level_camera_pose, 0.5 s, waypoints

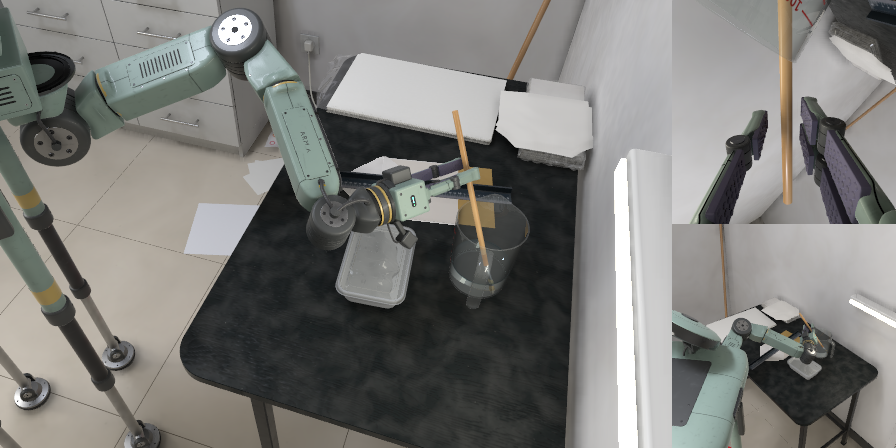R 213 635 702, 89 0 46, -39 54 74, 30. Camera 828, 0 73 68, 100 -1 0
R553659425589500546461554574030

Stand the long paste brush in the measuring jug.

R548659423589500546462555574070
